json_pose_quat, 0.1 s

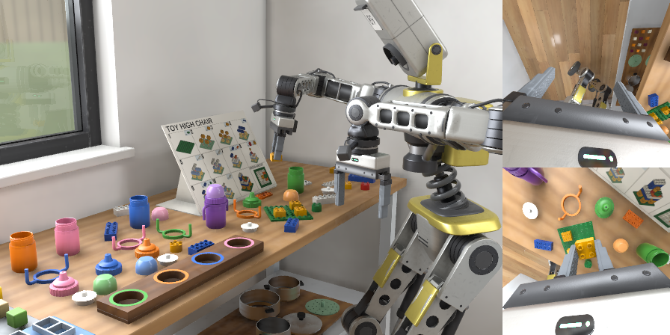R 387 -240 178, 17 0 -99, 0 -100 0, 31. L 311 290 172, 0 0 -100, 50 -87 0, 110. Base. Camera 744 1436 545, -16 -96 -23, -99 17 0
{"right": {"position": [0.387, -0.240, 0.178], "rotation": [0.002, 0.996, 0.000, 0.086], "gripper": 0.031}, "left": {"position": [0.311, 0.290, 0.172], "rotation": [0.001, -0.966, -0.259, 0.001], "gripper": 0.110}, "base": [0.000, 0.000, 0.000]}

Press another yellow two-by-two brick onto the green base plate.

{"right": {"position": [0.393, -0.231, 0.124], "rotation": [0.003, 0.996, -0.004, 0.086], "gripper": 0.021}}
